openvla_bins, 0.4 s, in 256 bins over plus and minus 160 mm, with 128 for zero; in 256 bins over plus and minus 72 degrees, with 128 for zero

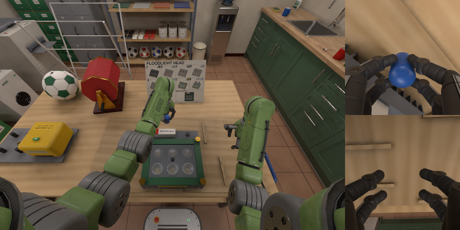R 315 131 707, 0 62 79, 1 -79 62, 52, tips 18 -34 147, 18 33 147, -18 34 147, -18 -34 147. L -35 18 850, 1 61 79, 71 -56 43, 12, tips 19 13 145, 18 -15 145, -18 -14 145, -18 14 145. Base. Head 0 52. Camera 784, 0 -62 -79

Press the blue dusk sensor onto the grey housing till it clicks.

128 128 128 128 128 128 105 128 128 128 128 128 128 128 128 128 128 128 128 172 133 74 128 128 128 0 128 128 128 128 128 128 128 128 128 128 128 128 128 128 128 128 128
